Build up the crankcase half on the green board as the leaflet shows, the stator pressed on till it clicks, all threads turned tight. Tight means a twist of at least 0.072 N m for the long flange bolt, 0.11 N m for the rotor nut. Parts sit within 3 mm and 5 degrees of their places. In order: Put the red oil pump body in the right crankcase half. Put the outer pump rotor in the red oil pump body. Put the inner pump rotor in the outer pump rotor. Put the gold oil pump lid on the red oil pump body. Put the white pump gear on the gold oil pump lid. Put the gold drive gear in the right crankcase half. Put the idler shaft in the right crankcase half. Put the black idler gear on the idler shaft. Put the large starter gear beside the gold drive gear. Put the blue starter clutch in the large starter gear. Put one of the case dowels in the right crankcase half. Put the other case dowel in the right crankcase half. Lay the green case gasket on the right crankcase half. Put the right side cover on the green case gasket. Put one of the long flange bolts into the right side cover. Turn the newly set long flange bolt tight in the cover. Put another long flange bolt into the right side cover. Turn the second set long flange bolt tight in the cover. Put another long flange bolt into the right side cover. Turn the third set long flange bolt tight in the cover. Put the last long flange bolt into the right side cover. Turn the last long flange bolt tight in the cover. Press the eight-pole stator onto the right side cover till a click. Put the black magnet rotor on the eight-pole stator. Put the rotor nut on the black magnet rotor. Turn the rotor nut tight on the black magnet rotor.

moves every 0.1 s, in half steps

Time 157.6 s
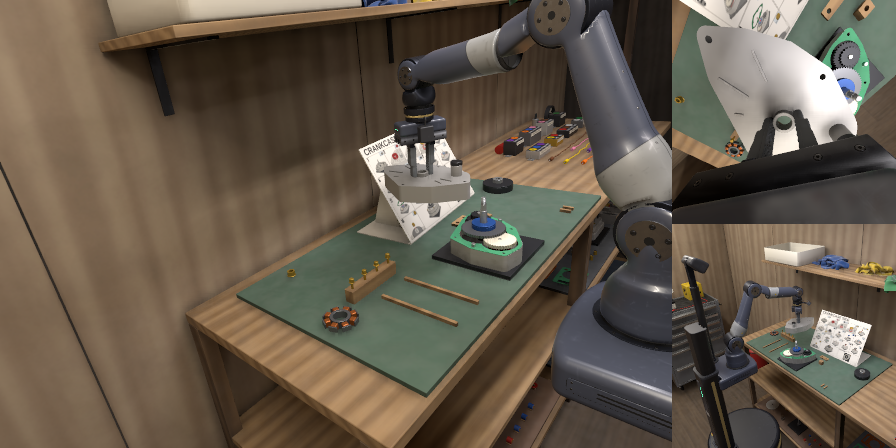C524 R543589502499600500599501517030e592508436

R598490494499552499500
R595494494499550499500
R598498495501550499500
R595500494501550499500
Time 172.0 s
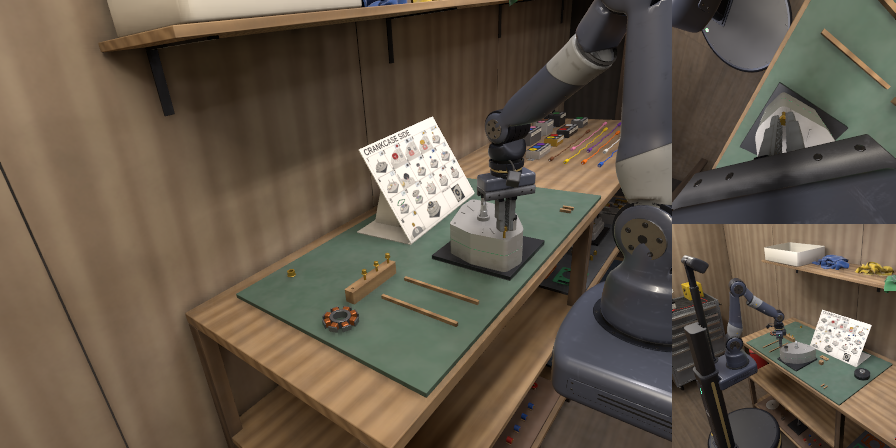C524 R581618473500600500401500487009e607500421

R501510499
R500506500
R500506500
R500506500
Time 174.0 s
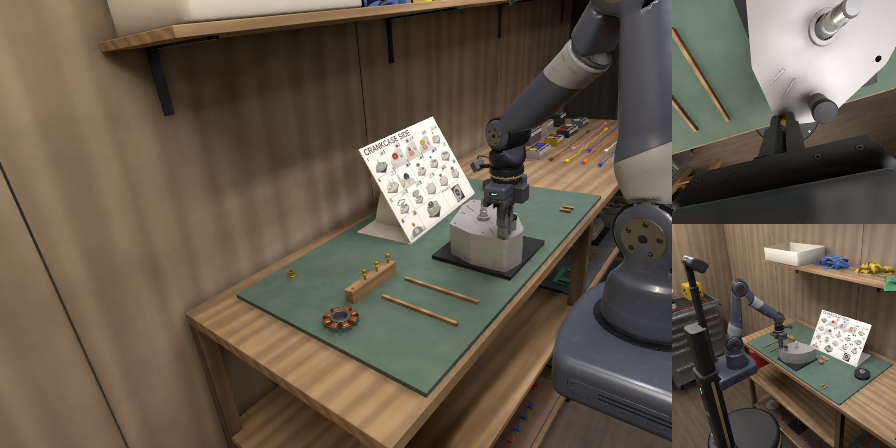C524 R581621473500600500570500571009e606501423

R500502500500612500500
R499502499500612500500
R499502499500612500500
R499502499500610500500
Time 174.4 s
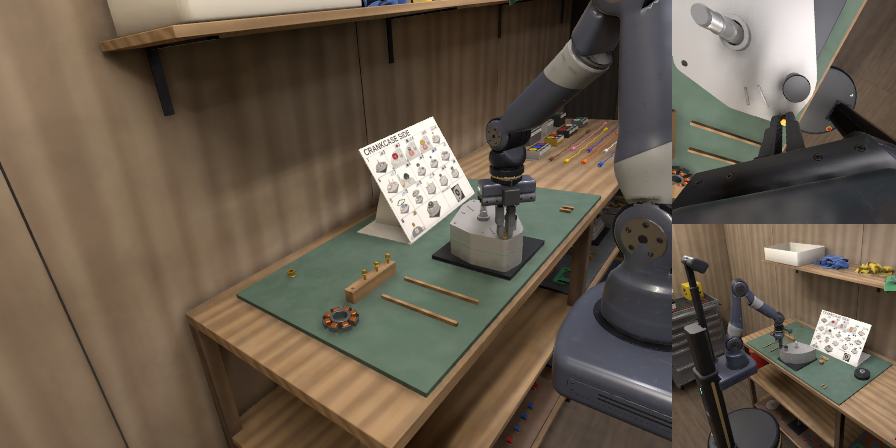C524 R581621473500600500599500485009e606501423

R499502499500610500500
R499502499500612500500
R499502499500610500500
R499502499500610500500
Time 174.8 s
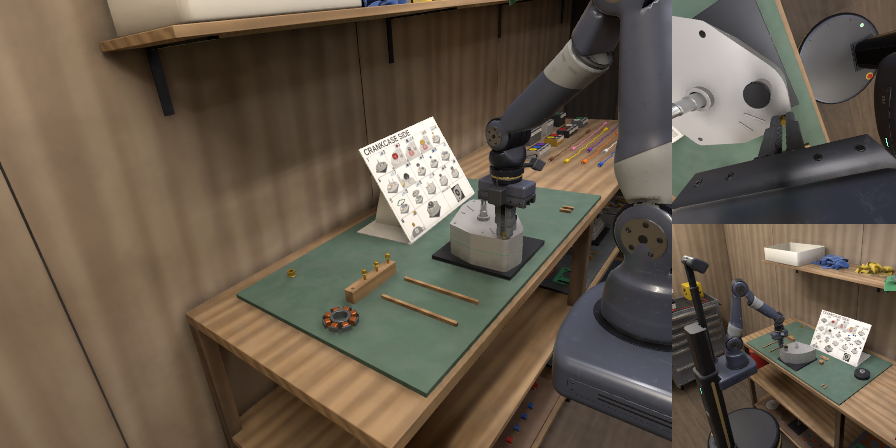C524 R581621473500600500556500417009e606501423

R499502499500612500500
R499502499500612500500
R499502499500610500500
R499502499500612500500
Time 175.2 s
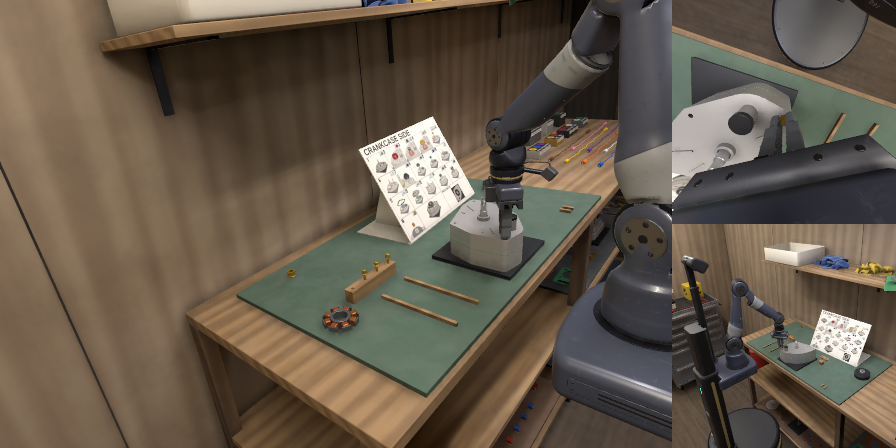C524 R581621473500600500476500403009e606501423

R499502499500608500500
R499502499500582500500
R500502500500548500510
R500502500500510500508
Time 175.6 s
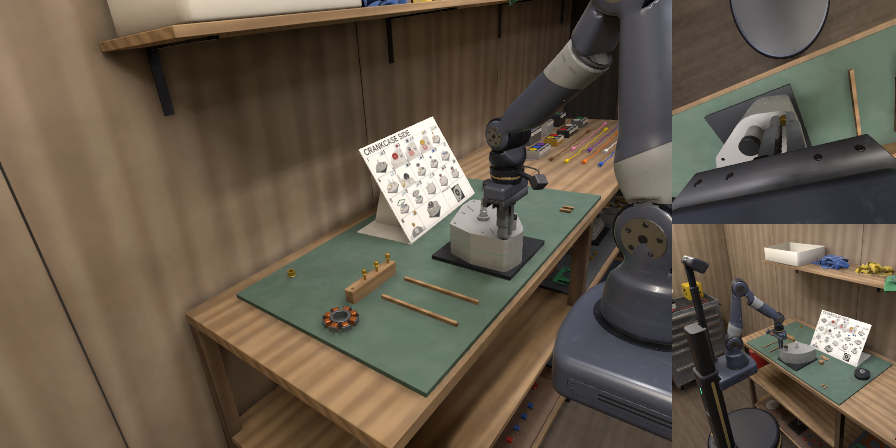C524 R581621473500600500425500434014e606501423

R500500500500472500500
R500498500500430500500
R500498500500398500500
R500498500500384500500
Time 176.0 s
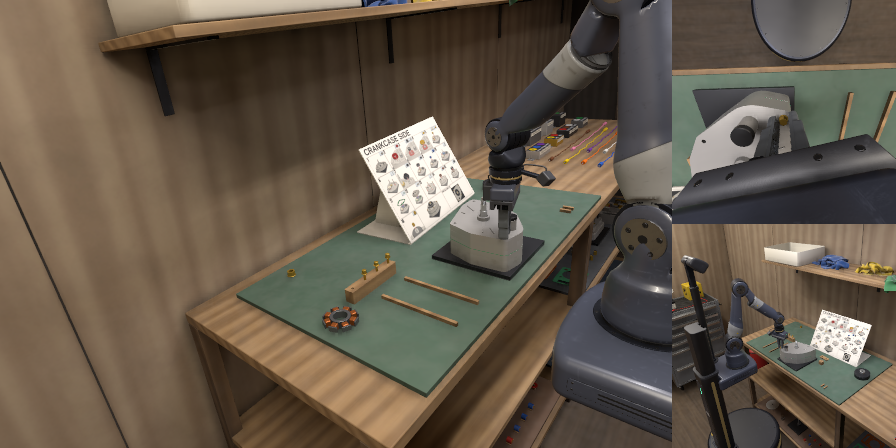C524 R581622473500600500454500411017e606501423

R500500500500384500500
R501500501500382500500
R503500500500382500500
R501498499500384500500
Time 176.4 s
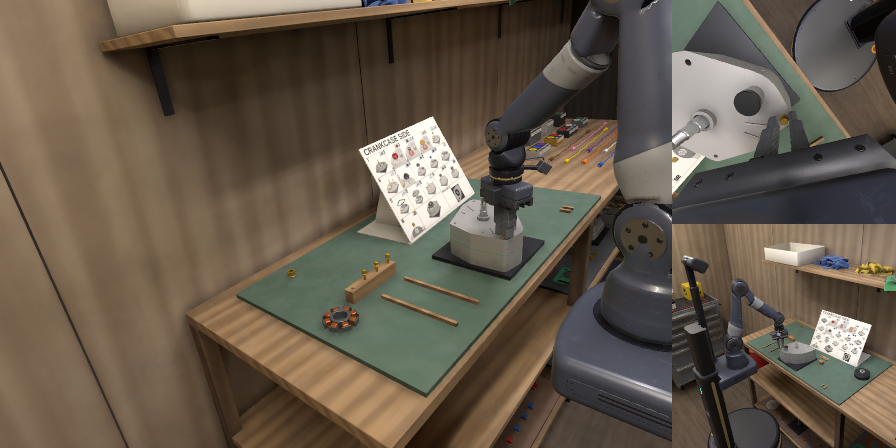C524 R581622473500600501550500413017e606501423

R500498500500382500500
R500500500500382500500
R500500500500382500500
R501500499500382500500
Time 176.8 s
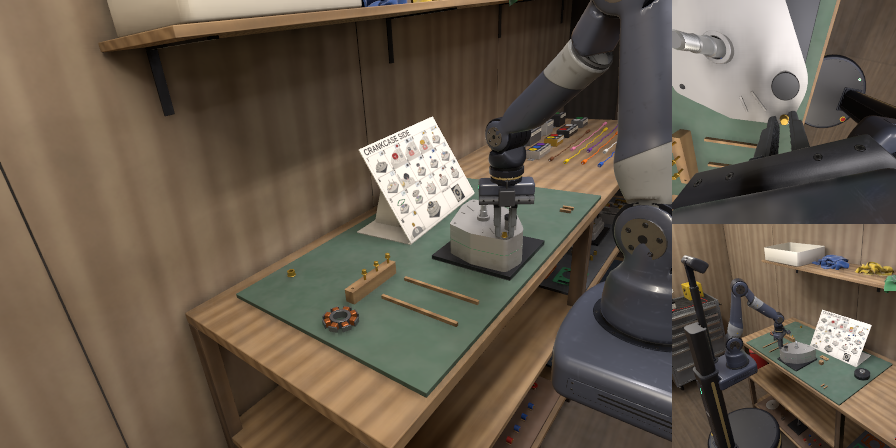C524 R580621473500600501599501484017e606500422

R503500500499380499500
R501500501499380499500
R500500500500384500500
R500498500500382500500
